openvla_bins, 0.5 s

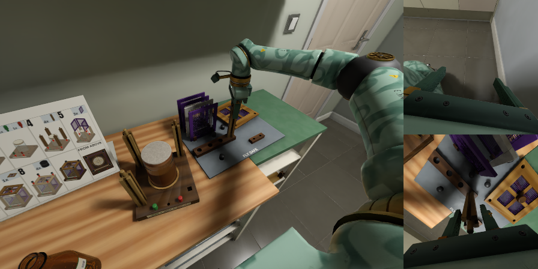R 131 -92 618, 0 72 70, -2 -69 72, 43. L -223 903 339, 32 95 4, -93 33 -15, 110. Base. Head -27 44. Camera 1351, 0 -72 -70

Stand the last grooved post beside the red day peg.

129 131 131 128 127 129 6 128 128 128 128 128 128 255 128 128 128 128 128
